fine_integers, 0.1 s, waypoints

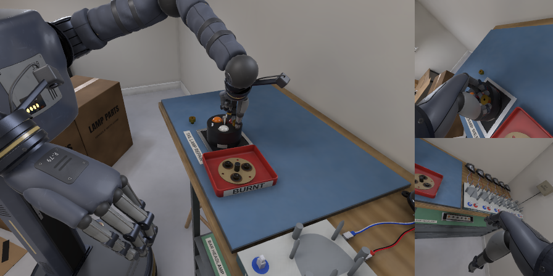R 431 -262 208, 0 0 -100, 100 0 0, 96, tips 15 -12 123, 21 106 124, 4 106 125, -13 107 122, -28 104 102. L 578 196 105, 0 -1 -100, 16 -99 1, 16, tips 15 -31 124, 24 -61 125, 6 -63 124, -9 -40 60, -21 -39 54. Base. Camera 595 -430 497, -14 79 -59, 98 18 1
43050,-26193,20781,-22206,-22220,6,9600,1495,-1204,12306,2111,10566,12424,395,10633,12532,-1254,10669,12162,-2814,10436,10223,57828,19635,10527,31221,2499,-13,1631,1519,-3078,12392,2380,-6145,12510,561,-6274,12448,-939,-4013,6022,-2088,-3912,5412,0,0,0

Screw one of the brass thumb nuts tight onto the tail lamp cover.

43043,-26159,20776,-22213,-22222,7,9600,1492,-1200,12307,2112,10562,12425,393,10631,12533,-1256,10666,12164,-2815,10434,10224,57793,19677,10568,30330,-7960,-48,188,1626,-4662,11899,2236,-5387,12352,553,-5682,12198,-1039,-4113,5721,-2067,-3914,5281,4,-5,8
